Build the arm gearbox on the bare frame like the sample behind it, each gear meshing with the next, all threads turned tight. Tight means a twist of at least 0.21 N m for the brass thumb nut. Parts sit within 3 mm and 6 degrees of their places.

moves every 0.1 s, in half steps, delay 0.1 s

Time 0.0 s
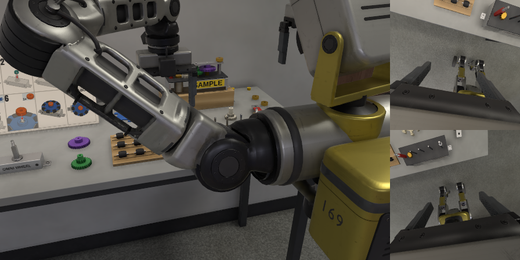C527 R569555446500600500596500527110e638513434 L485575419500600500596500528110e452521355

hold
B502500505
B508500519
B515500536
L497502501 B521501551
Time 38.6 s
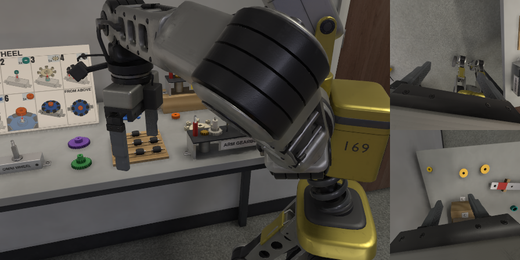C527 R557610593499600500538500407061e599548535 L477575373500600500528500596110e514521311

R539574574501514498500
R535578568501512498500
R529570555503512499500
R522556540503510499500
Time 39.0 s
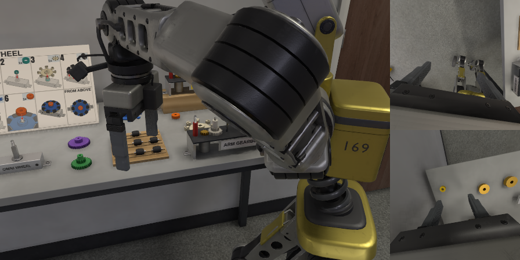C527 R565625607499600500528500404061e591564540 L477575373500600500528500596110e514521311

R513536522
R503516510
hold
hold
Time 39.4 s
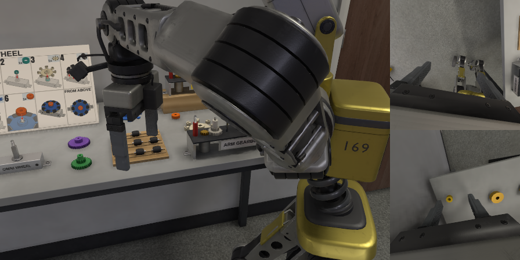C527 R566629610500600500526500404061e588571541 L477575373500600500528500596110e514521311

R497516501500500500496
R497528501
R497530501
R500522500
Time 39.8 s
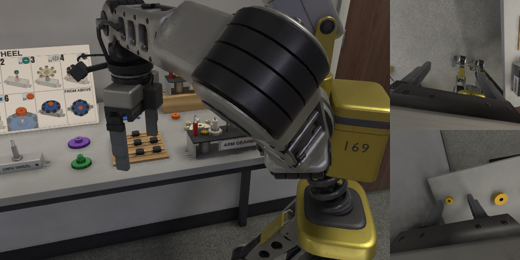C527 R566634610500600500526500404057e587573541 L477575373500600500528500596110e514521311

R500512500
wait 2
R500500500500500500460
R500500500500500500460
R500500500500500500460
hold
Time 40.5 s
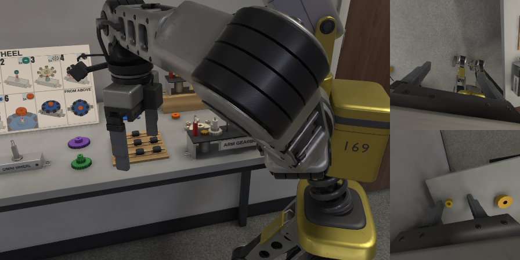C527 R566636610500600500526500404057e586574541 L477575373500600500528500596110e514521311

hold
R500498500500500500461
hold
R500500500
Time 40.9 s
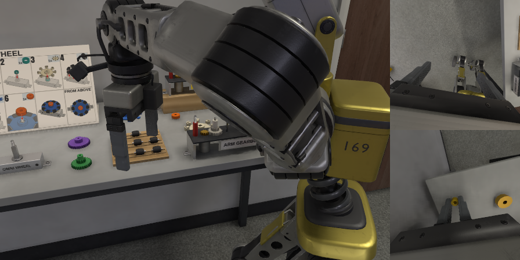C527 R566636610500600500526500404016e587574541 L477575373500600500528500596110e514521311

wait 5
R502500501
hold
hold
hold
R495476490500492500500
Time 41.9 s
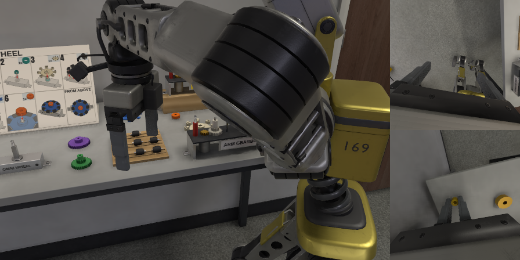C527 R566636610500600500526500404016e587574541 L477575373500600500528500596110e514521311

R488452474500484500500
R478436456500472500500e541408487
R468432442499464502500e537406481
R464436430499456502500e537416475
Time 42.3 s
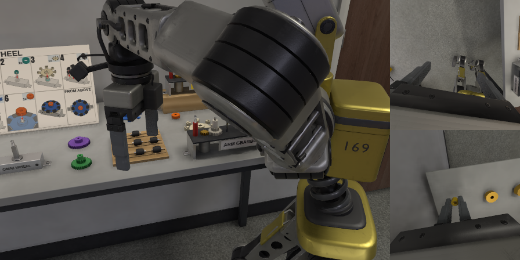C527 R562625603500600501541501409016e595556538 L477575373500600500528500596110e514521311

R461442420498450499500
R458444415498446499500
R456444416497446501500
R456446416499446502500
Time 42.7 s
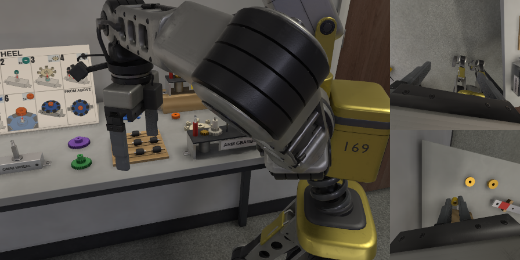C527 R554612586500600501572500431016e601542532 L477575373500600500528500596110e514521311

R454450415500444500500
R453456413500442500500
R451464412497440501500
R450476408497440501500
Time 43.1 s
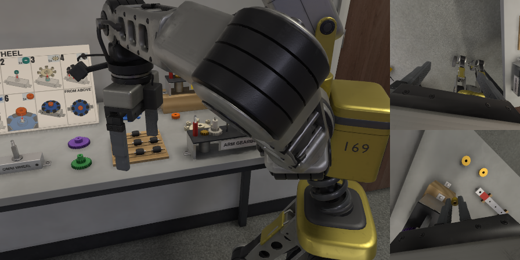C527 R544603567500600501594500466016e604538528 L477575373500600500528500596110e514521311

R449486405500438500500
R447494404500438500500
R447500404499438502500
R449502407499438502500
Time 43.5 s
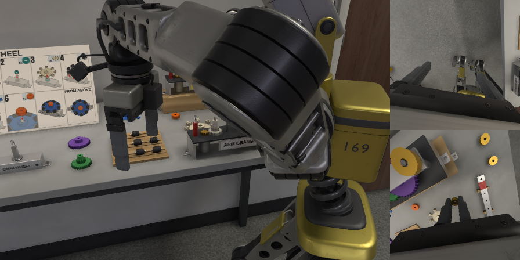C527 R533600546500600500599500512016e602540530 L477575373500600500528500596110e514521311

R450502408498438499500
R455502413498444499500e452536532
R459502424499450502500e452518521
R459500426499452502500e449478507
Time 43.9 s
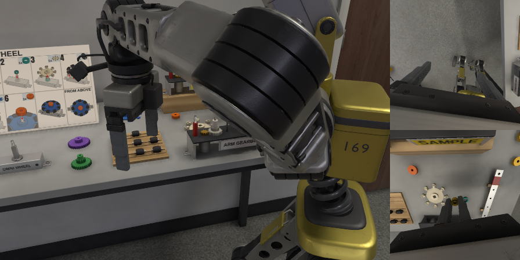C527 R523600527501600500584499554016e593546536 L477575373500600500528500596110e514521311

R455500418499448502500e437444492
R450500408499442502500
R449502405497440501500
R447502404497440501500
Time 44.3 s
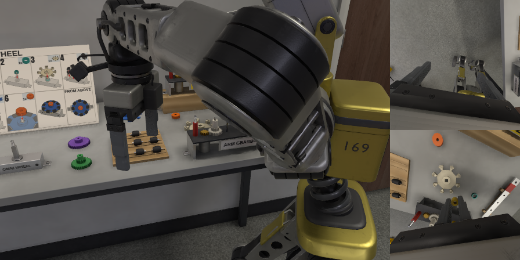C527 R513601508500600501556499583016e577532533 L477575373500600500528500596110e514521311

R447502404497438501500
R452500410499442502500
R459500426499454502500
R470500449497468501500e449494484
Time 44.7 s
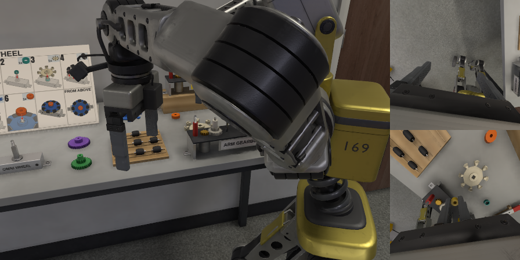C527 R503601488500600501515499599016e558523525 L477575373500600500528500596110e514521311

R485500476497484501500e475506497
hold
hold
hold
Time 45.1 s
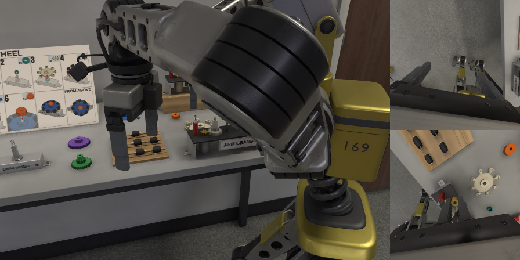C527 R500601484500600500504500600016e555524525 L477575373500600500528500596110e514521311

hold
B499500500
B492500498
R500500500 B478500495
B463500491
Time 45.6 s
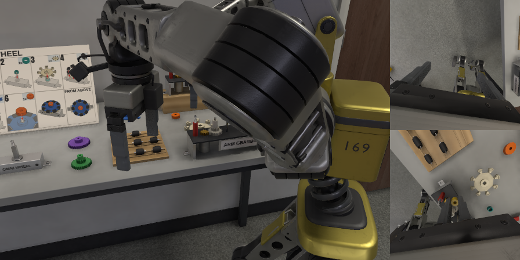C527 R502602483500600500505500600016e560524524 L478575373500600500528500596110e517521310

B454500489
B454501489
B463501491
B478500495
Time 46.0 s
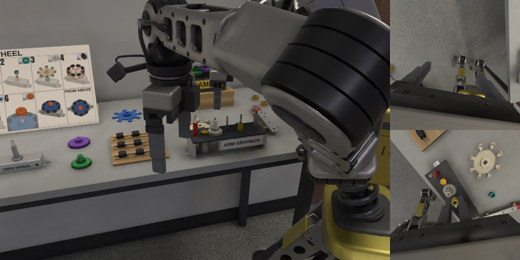C527 R524601480500600500508500600016e582524519 L496575370500600500531500595110e532521306

hold
hold
hold
hold
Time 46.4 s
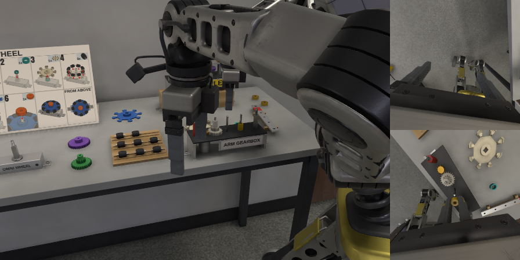C527 R527602479500600500509500600016e583524518 L499575369500600500531500595110e534521306

hold
hold
hold
R499506497
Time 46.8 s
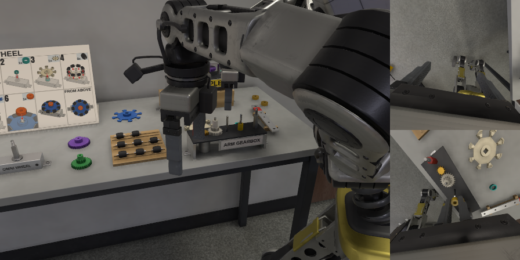C527 R527601479500600500508500600016e583524518 L499575369500600500531500595110e534521306

R499514497
hold
hold
R500500500
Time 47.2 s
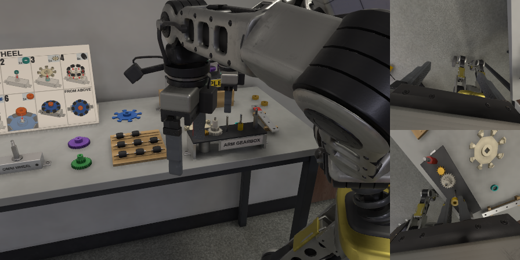C527 R527603479500600500508500600016e582524518 L499575369500600500531500595110e534521306

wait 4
R498500499
hold
hold
hold
R502512501
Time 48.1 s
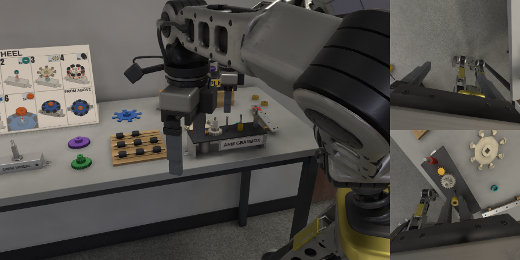C527 R526603479500600500508500600016e582524518 L499575369500600500531500595110e534521306

R504524501
R504526501
R502522501e491516507
R500530500e486528514
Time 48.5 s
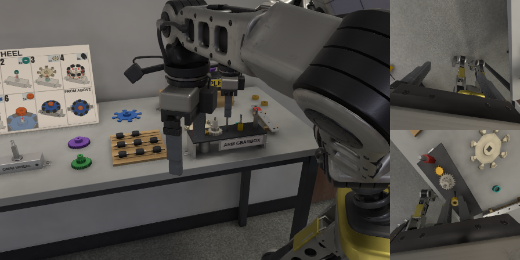C527 R527608479500600500508500600016e581526519 L499575369500600500531500595110e534521306

R500542500e481526510
R500548500500500500500e479518505
R500546500
R500536500
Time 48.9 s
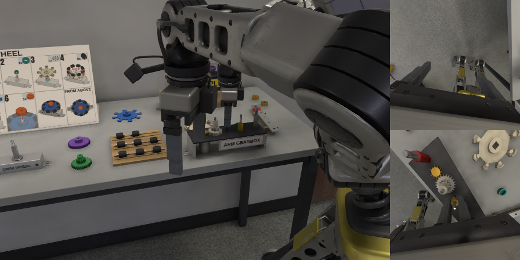C527 R527618479500600500508500600016e576530521 L499575369500600500531500595110e534521306

R500524500
R500512500
hold
hold
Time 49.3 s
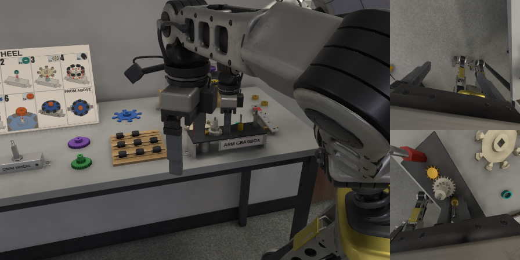C527 R527621479500600500508500600016e575531521 L499575369500600500531500595110e534521306

R500502500500500500512
hold
hold
hold
R500492500
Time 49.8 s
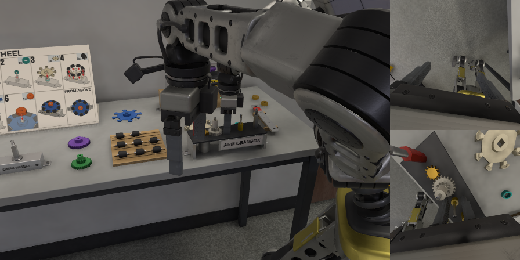C527 R527621479500600500508500600028e575531520 L499575369500600500531500595110e534521306

R500474500
R500454500
R500436500
R500426500
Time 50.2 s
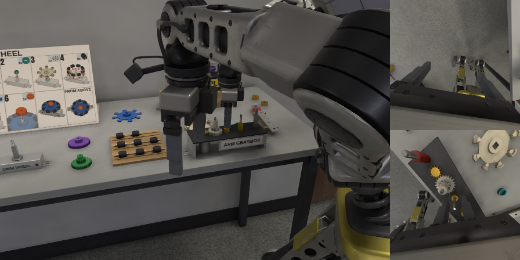C527 R527612479500600500508500600028e579528520 L499575369500600500531500595110e534521306

R500420500
R500428500
R500446500
R500466500
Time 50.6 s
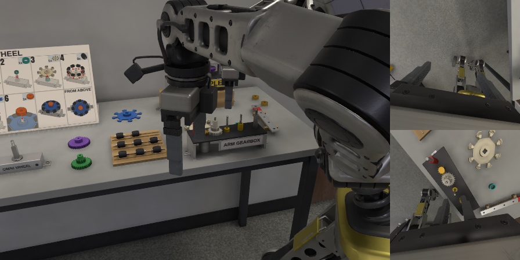C527 R527597479500600500508500600028e585525519 L499575369500600500531500595110e534521306

hold
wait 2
R500500500
hold
R499498502
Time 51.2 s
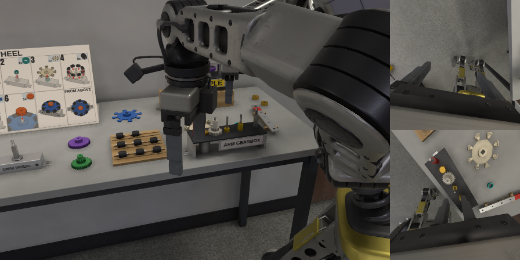C527 R527595479500600500508500600028e585524519 L499575369500600500531500595110e534521306

R500498506500502500500
R501496515500506500500
R503492522501508503500
R504488529501512504500
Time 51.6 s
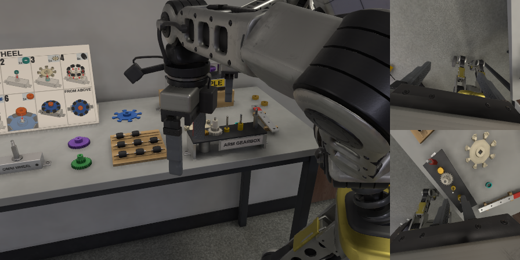C527 R527594482499600500512500599028e587525520 L499575369500600500531500595110e534521306

R507488534499514504500e533502508
R508486541499516504500e538502505
R511484546499518504500e542506507
R514484550497520503500e545512510
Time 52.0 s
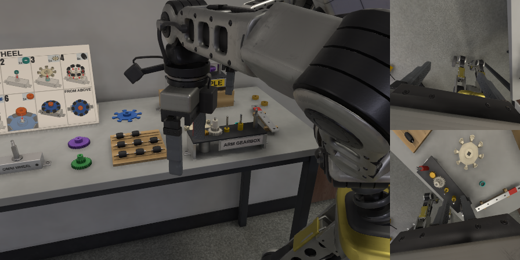C527 R529591491496600499524502597028e596526522 L499575369500600500531500595110e534521306

R518484551496522505500e549516511
R520486550494524504500e551520512
R525490549492524505500e554526511
R525494547488522504500e553534513
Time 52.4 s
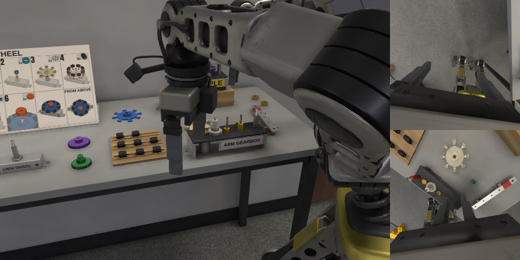C527 R533588502492600495540508591028e607531525 L499575369500600500531500595110e534521306

R526498546486522503500e548540513
R526502539483522505500e547546513
R525508532483518505500e542554513
R521512525482516504500e534558512
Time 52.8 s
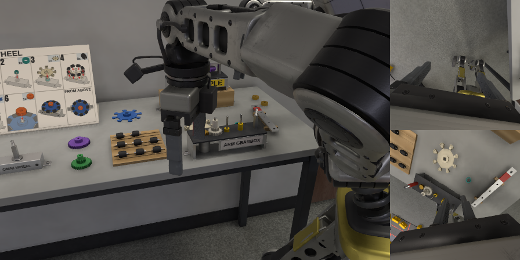C527 R539588511486598484553521582028e618542528 L499575369500600500531500595110e534521306

R515518516478512503500e525562513
R510522508476508502500
R505524498476504502500e502568513
R498524489477500500500e495568513
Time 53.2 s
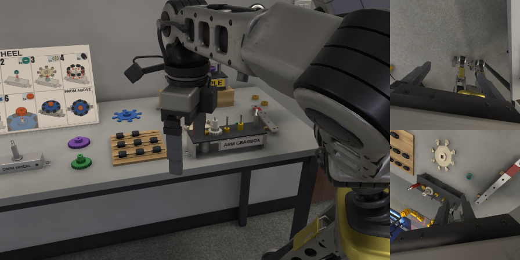C527 R541593513483593468558536573028e622556531 L499575369500600500531500595110e534521306

R490524480477496500500e480566514
R484524473479492499500e472568513
R479520465482486498500e458560510 Le499498502
R474516459484482498500e450550510
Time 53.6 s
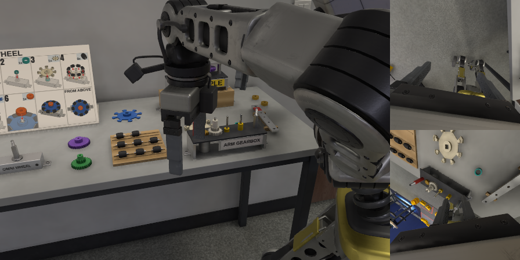C527 R539598507485587453555547569028e616570533 L499575369500600500531500595110e534521306

R468512452486478497500e435544509
R466510454492478497500e432532505
R464506457498478499500e431518503
R463504461503478499500e430510500
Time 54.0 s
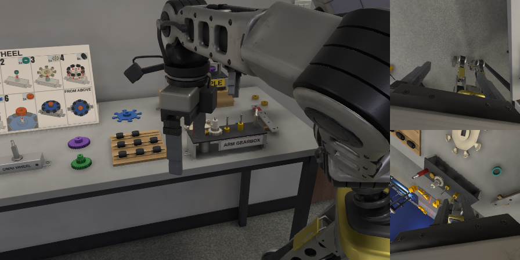C527 R531600497495584445543551574028e601577535 L499575369500600500531500595110e534521306

R458502468508478501500e429500498
R459502472514478503500e436490496
R459502479518482504500e436478494
R459500485519484505500e443474492
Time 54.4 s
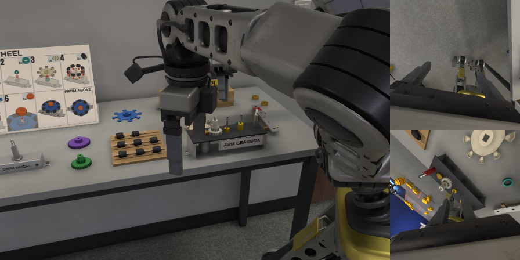C527 R522600491503589454530544585028e586575534 L499575369500600500531500595110e534521306

R459496490521484506500e448472490
R462494493524486504500e451466489 Le498498499
R465494496526488505500e457462489 Le500506500
R468490501526488505500e462464486 Le502504501
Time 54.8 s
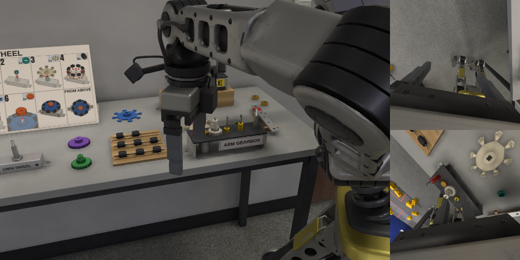C527 R514599489504595470519528594028e575568531 L499575369500600500531500595110e533521306

R470488502523490506500e465460485
R473488503521492506500e471462485
R476488506521494506500e477468487
R480488508519494505500e481474489
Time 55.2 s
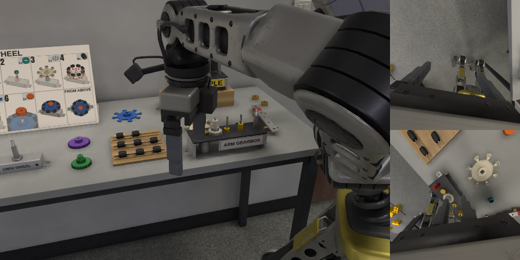C527 R508597490502599488512512599028e569560528 L499575369500600500532500595110e534521306

R485488507516496504500e486476491
R487490506512496502500e487474489
R490490505510498502500
R492494504508498501500
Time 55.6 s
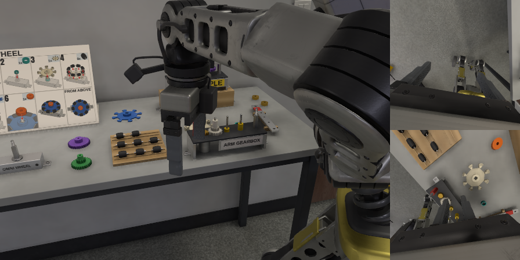C527 R505594492500600498509502600028e566555526 L499575369500600500531500595110e534521306

R497496503
R499498502502500501500
hold
hold
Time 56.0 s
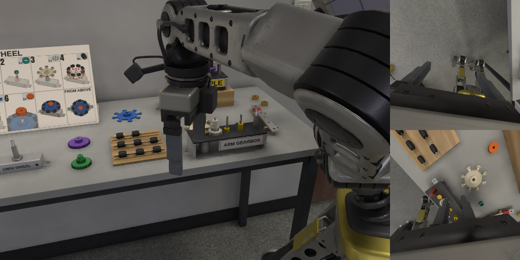C527 R504594492500600500508500600028e566555526 L499575369500600500531500595110e534521306

B503500503
B510500515
B520501532
R496502499 L496502499 B530501547
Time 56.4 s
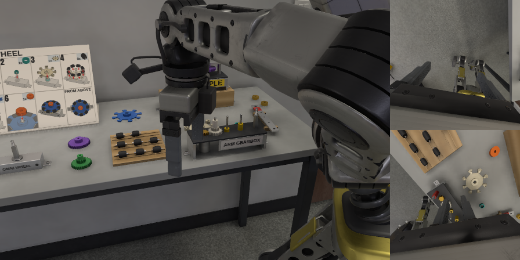C527 R497593489500600500504500600028e556555526 L497575366500600500527500596110e534521305

R495502496 B537502558
B541502565
L501500498 B541502566
B538502561
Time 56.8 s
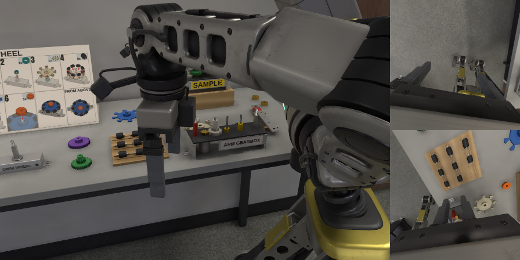C527 R465594473500600500485500599028e517555520 L488575352500600500508500600110e537521299

B533502552
B524501539
B513501522
R503498503 L503498503
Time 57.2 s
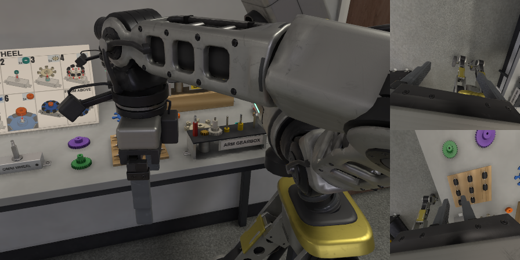C527 R446594459500600500473500596028e492555513 L485575342500600500496500600110e540521296

R505498504 L501498503
hold
hold
hold
